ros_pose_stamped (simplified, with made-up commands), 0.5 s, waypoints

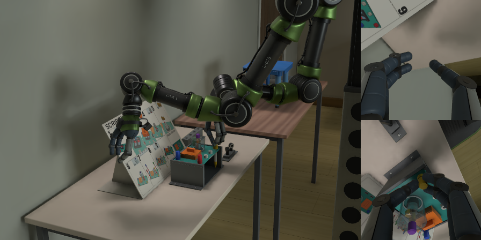R 414 41 877, -6 4 -100, -87 49 8, 4, tips 0 -11 143, 12 11 145, -12 10 146. L 590 450 952, 37 10 -92, -78 58 -25, 30, tips 0 24 145, 12 -23 147, -12 -23 146. Base. Camera -259 1708 1579, 42 -85 -32, -90 -43 -2
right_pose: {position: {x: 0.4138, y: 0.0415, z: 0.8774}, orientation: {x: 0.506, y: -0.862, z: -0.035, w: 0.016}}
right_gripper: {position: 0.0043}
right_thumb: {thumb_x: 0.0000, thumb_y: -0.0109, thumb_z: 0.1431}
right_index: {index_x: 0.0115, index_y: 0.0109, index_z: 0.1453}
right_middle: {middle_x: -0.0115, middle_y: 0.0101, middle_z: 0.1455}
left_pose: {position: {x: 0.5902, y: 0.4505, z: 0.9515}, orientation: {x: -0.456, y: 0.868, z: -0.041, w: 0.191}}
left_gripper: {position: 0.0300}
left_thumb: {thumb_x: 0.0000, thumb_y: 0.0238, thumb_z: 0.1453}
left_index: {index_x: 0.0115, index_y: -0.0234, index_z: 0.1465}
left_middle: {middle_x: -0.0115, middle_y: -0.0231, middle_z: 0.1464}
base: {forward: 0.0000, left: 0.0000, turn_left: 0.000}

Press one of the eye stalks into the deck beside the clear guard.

right_pose: {position: {x: 0.4125, y: 0.0395, z: 0.8881}, orientation: {x: 0.506, y: -0.862, z: -0.034, w: 0.017}}
right_gripper: {position: 0.0287}
right_thumb: {thumb_x: 0.0000, thumb_y: -0.0232, thumb_z: 0.1455}
right_index: {index_x: 0.0115, index_y: 0.0231, index_z: 0.1460}
right_middle: {middle_x: -0.0115, middle_y: 0.0230, middle_z: 0.1462}
left_pose: {position: {x: 0.5899, y: 0.4504, z: 0.9521}, orientation: {x: -0.456, y: 0.868, z: -0.041, w: 0.191}}
left_gripper: {position: 0.0297}
left_thumb: {thumb_x: 0.0000, thumb_y: 0.0234, thumb_z: 0.1452}
left_index: {index_x: 0.0115, index_y: -0.0238, index_z: 0.1467}
left_middle: {middle_x: -0.0115, middle_y: -0.0225, middle_z: 0.1465}
base: {forward: 0.0001, left: 0.0000, turn_left: 0.000}
